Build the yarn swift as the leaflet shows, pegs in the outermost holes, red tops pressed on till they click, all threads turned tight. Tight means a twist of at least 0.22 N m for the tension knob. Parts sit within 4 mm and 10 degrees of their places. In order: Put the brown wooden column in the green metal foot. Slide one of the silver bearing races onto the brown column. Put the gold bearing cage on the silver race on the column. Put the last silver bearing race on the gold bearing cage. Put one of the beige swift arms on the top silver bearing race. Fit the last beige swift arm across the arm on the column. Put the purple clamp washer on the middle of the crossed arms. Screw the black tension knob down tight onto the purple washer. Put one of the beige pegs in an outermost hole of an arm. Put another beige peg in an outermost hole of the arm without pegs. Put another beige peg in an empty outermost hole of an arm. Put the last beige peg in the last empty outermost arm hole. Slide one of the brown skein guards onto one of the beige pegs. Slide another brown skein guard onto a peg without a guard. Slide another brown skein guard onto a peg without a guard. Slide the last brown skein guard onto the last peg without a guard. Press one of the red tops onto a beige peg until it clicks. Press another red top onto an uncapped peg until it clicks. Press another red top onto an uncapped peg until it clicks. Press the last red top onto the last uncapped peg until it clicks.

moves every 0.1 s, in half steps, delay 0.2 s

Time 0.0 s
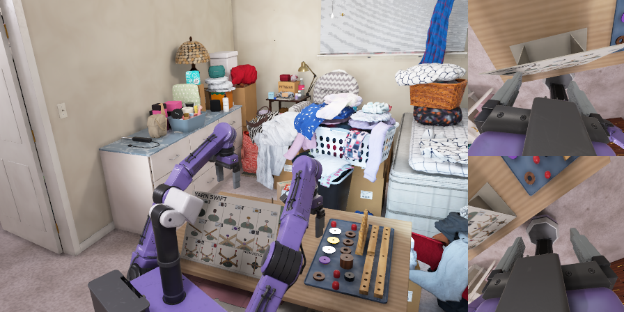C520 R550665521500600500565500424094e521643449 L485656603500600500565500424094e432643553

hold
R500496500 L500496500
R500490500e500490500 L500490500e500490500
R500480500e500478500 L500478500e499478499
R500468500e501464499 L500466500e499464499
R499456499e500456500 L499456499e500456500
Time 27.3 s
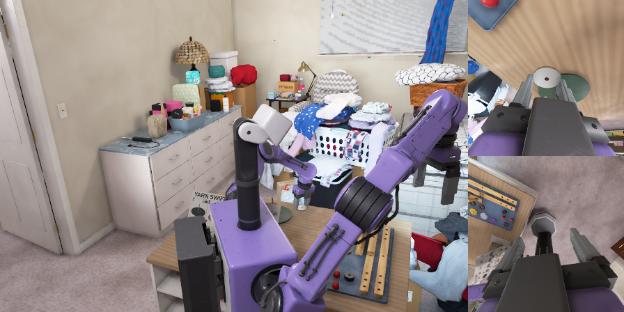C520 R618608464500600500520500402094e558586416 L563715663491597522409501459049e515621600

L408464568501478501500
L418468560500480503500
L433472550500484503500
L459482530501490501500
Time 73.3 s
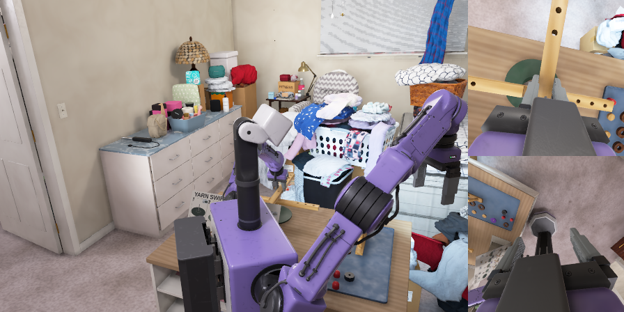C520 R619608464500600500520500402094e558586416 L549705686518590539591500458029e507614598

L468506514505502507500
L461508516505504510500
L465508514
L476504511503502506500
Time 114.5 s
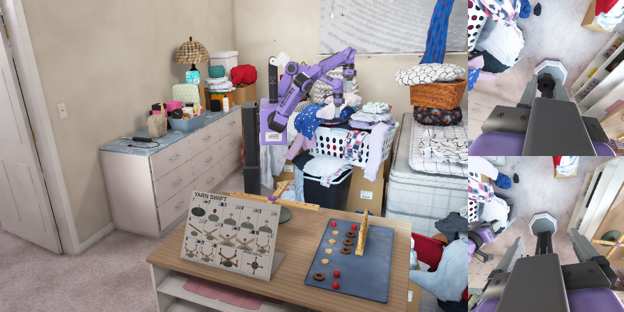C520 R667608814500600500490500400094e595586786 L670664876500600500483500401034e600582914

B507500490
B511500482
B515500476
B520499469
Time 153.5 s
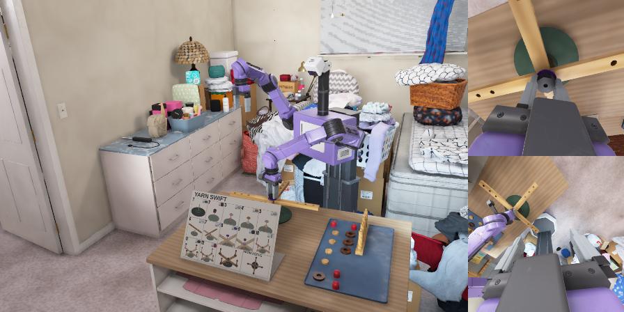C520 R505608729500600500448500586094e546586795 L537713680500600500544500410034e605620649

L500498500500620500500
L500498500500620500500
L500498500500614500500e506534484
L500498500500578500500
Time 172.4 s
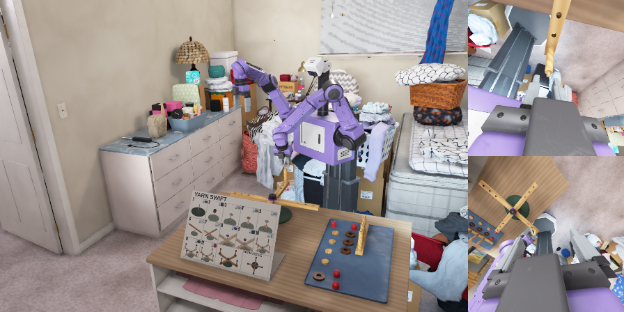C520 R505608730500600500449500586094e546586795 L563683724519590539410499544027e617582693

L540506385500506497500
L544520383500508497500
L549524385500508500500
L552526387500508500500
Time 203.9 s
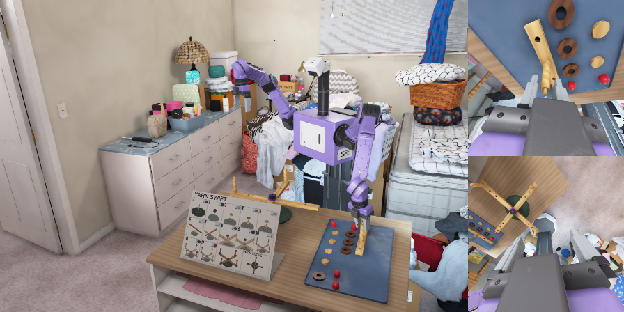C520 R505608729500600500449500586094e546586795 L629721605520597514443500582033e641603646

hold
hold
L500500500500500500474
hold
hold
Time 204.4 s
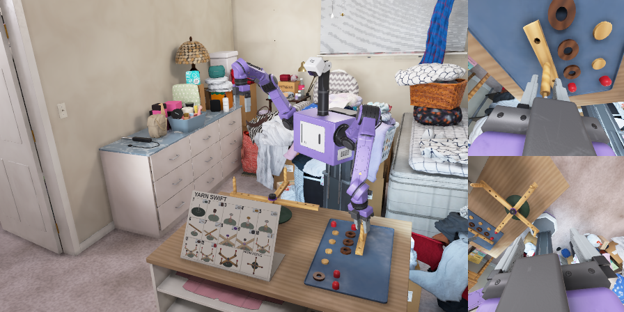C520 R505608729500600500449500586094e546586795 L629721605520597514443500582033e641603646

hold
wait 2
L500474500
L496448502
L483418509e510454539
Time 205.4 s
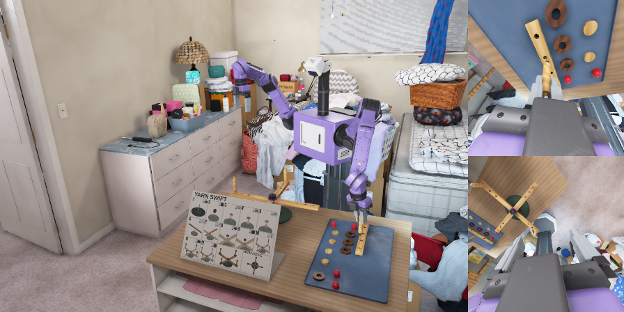C520 R505608729500600500448500586094e546586795 L625706608520597514443500582017e642594655

L407468575e464474540
L412472582e466476543
L418472587500502500500e468476544
L422472594
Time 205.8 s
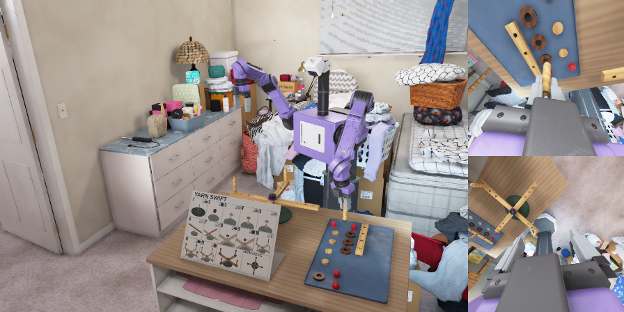C520 R505608729500600500448500586094e546586795 L608698620521597514443500582017e635588663

L426474598
L434482602
L438494603
L450512593
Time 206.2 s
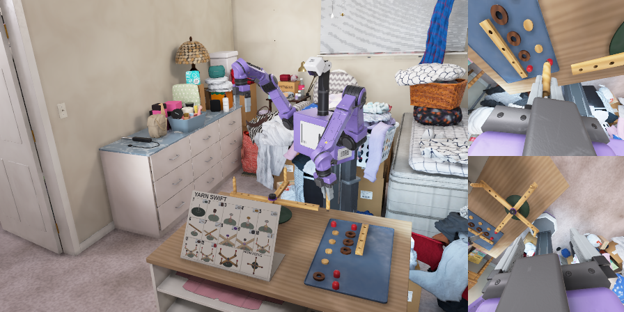C520 R505608729500600500448500586094e546586795 L594693638521597513444501583017e629583673

L464524575503502500500
L479522546
L491510519501500501500
hold
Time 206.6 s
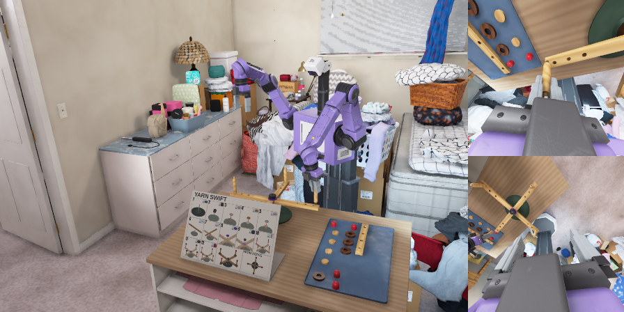C520 R505608729500600500449500586094e546586795 L585696655522597513445501583017e624583678

hold
L501500501
hold
L502504507
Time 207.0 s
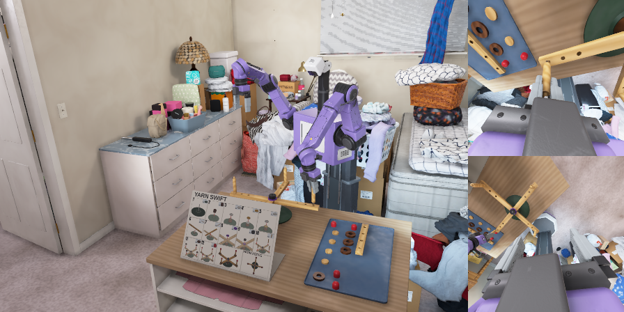C520 R505608729500600500448500586094e546586795 L585696655521597514444500583017e624583678

L505506510
L505510510
L503512506
L501514501
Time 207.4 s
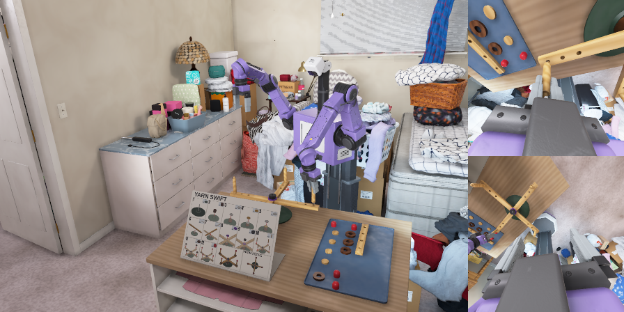C520 R505608729500600500448500586094e546586795 L586697657521597513444500583017e624583679

L500514500
hold
hold
hold
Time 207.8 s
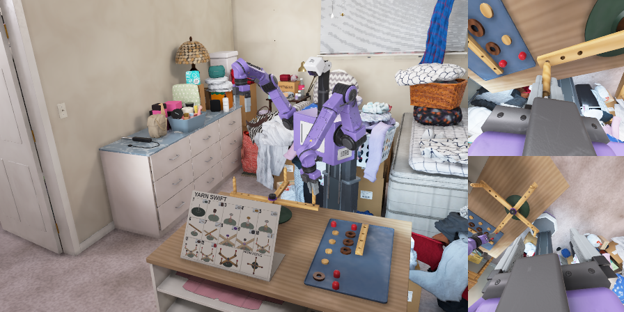C520 R505608729500600500449500586094e546586795 L586699657521597514444500583017e623583678

L500510500
L500518500
L500522500
L501524499
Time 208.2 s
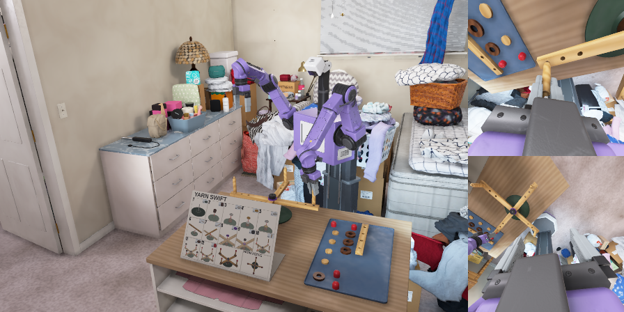C520 R505608730500600500448500586094e546586795 L586700657521597513444501583017e622584677

L501520499
L501516499501500501500
L500512500
hold
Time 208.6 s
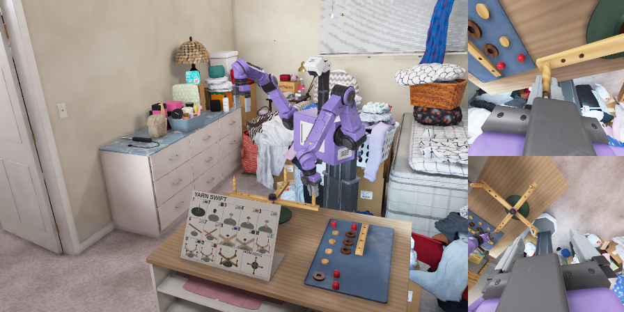C520 R505608730500600500448500586094e546586795 L586702657521597514444500583017e621585676

hold
hold
L500506500
L500500500500500500510
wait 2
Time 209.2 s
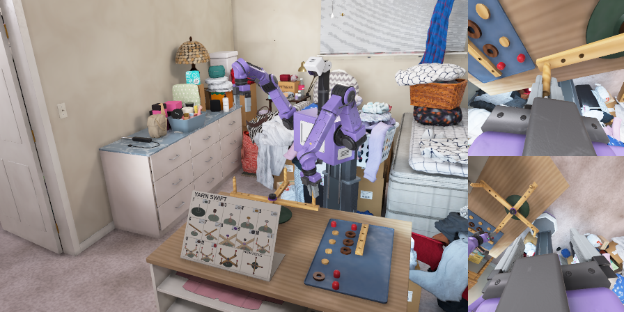C520 R505608730500600500448500586094e546586795 L586702657520597514444500583017e621585677

L500498500
L501494501
L500474500
L500450497
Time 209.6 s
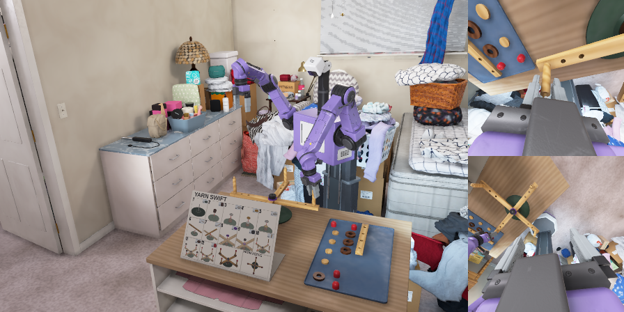C520 R505608729500600500449500586094e546586795 L586702657520597514444500583027e621584677

L502420491501502499500
L506404481501504499500
L515416457503512494500
L525448431505520491505
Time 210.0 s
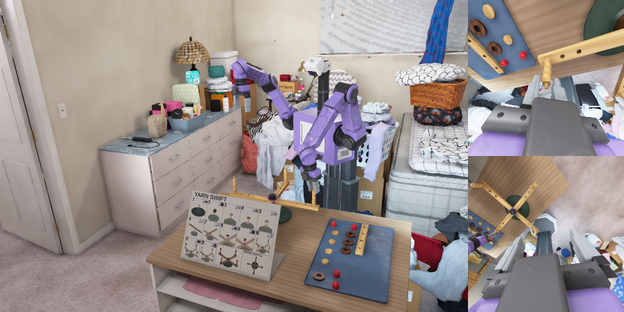C520 R505608729500600500449500586094e546586795 L586692656521597514445500584027e629581681

L535504418507524490500
L540552418507524490513e486532433
L545584427504524490500e477540430
L548594438502522491510e474544433
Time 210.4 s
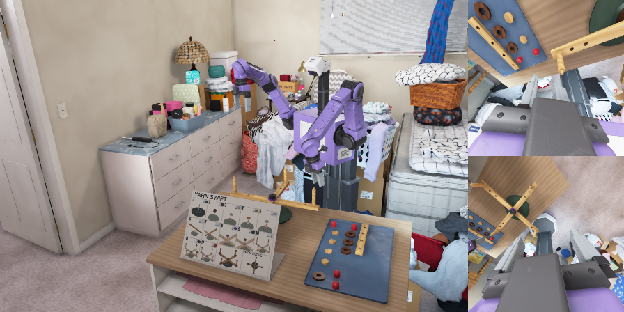C520 R505608730500600500449500586094e546586795 L591685644527595514455499589044e630583674

L554596447501522490500e475544439
L559596454501522490500
L563596458501524490500
L568596462501522493500
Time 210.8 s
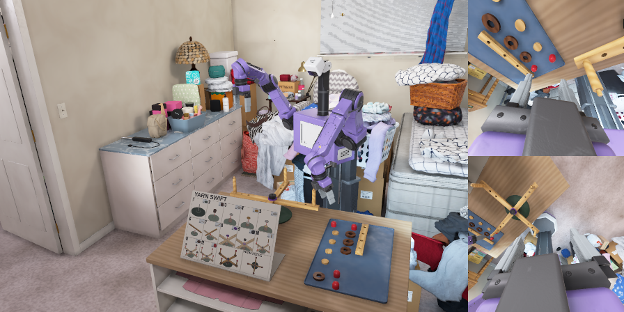C520 R505608729500600500449500586094e546586795 L600702632535593512468500595055e626591662

L574594467501522493500
L577590473500522492500
L570578480500520492500
L557562488500516494500
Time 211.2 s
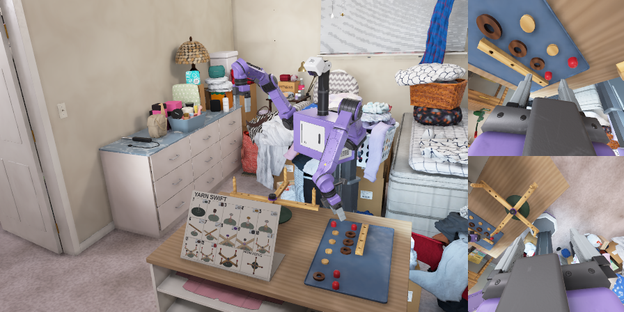C520 R505608729500600500448500586094e546586795 L613719625541591508482499598055e622600653

L535538494
hold
hold
hold
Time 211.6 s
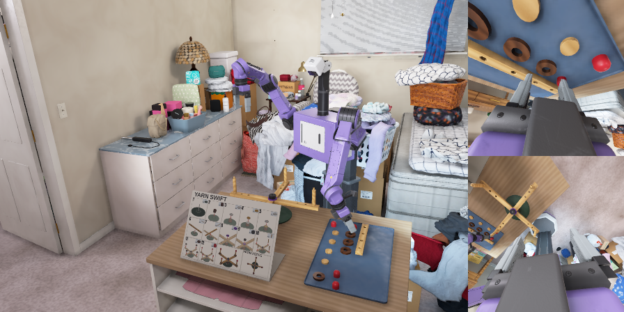C520 R505608729500600500448500586094e546586795 L622730623545589504491500600055e621605650

hold
L499514499
L499528499
L500536500500500497500
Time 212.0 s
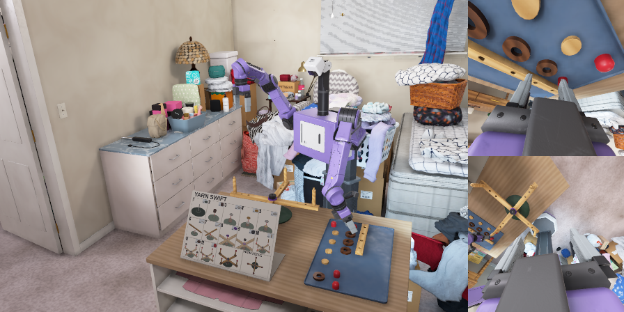C520 R505608729500600500448500586094e546586795 L622730623545589504491500600055e620606649

L500532500
L500522500
L500510500
L500504500
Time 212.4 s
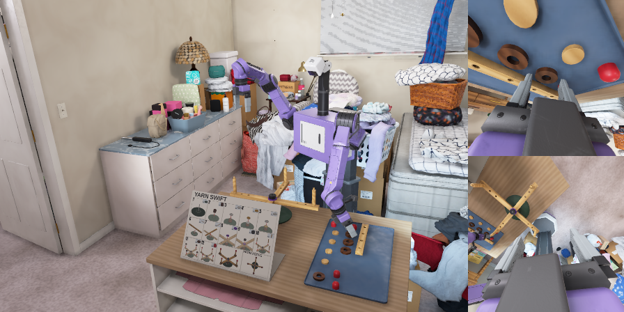C520 R505608729500600500448500586094e546586795 L622737622546589504491500600055e617611648

hold
hold
L500500500500500500477
Le511498497
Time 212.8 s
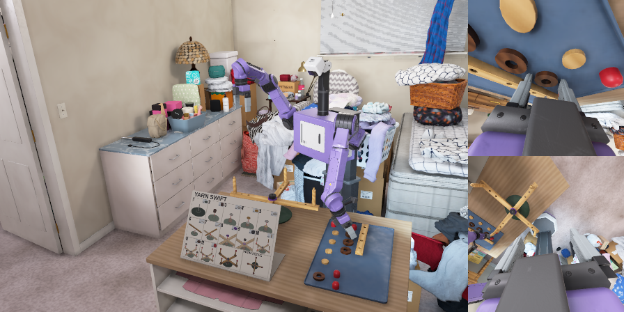C520 R505608729500600500448500586094e546586795 L622737622546589504491500600055e617611647

hold
hold
hold
hold
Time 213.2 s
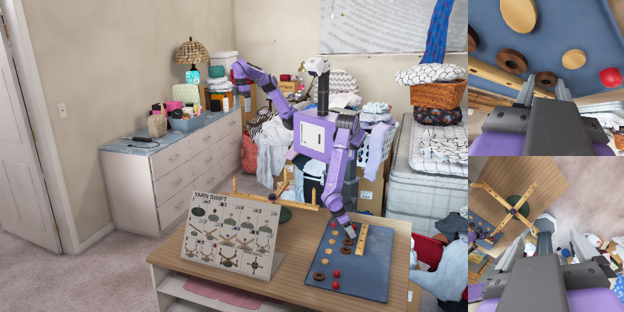C520 R505608729500600500449500586094e546586795 L622737622546589504491500600043e618611647

L483478504500498500500
L465458506500494500500
L434442513500488500500
L412440519500484500500
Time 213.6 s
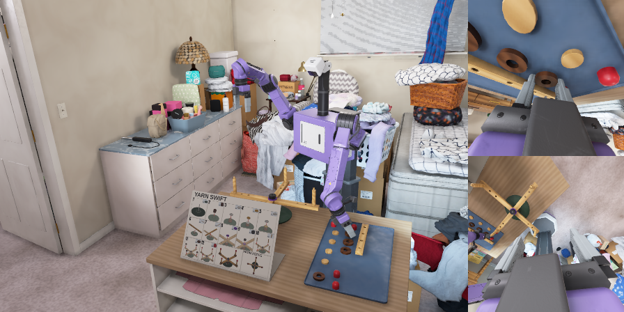C520 R505608729500600500448500586094e546586795 L618732623545589505489500599043e618609648

L392446526500480500500
L384456532501478501500
L383464539501476501500
L386464545501474501500
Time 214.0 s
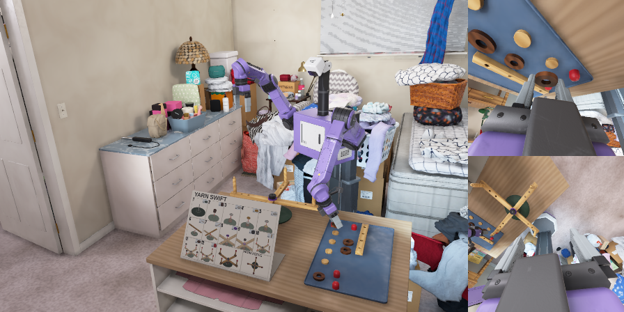C520 R505608729500600500449500586094e546586795 L601723627545589510478501597043e613606654

L391462554500474500500
L394460563500472500500
L400460571500472500500
L407458578501470501500
